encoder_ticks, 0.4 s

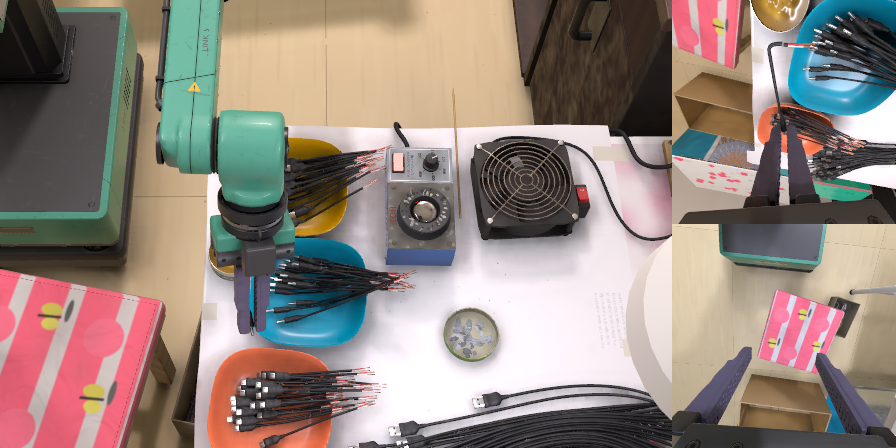R joints 115 6 -87 85 114 -97 82, 420 72 124, 0 0 -100, 0 100 0, 80. L joints -28 122 23 78 122 -61 15, 549 471 99, 44 -5 -90, -22 96 -16, 7. Torso joints 327. Camera 925 549 1100, -44 1 -90, 1 100 1
3355,2113,1060,3020,3350,942,2980,80,1724,3431,2307,2933,3434,1357,2217,7,327

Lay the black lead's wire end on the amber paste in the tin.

3355,2113,1060,3020,3350,942,2980,80,1598,3424,2417,2867,3557,1269,2062,7,327
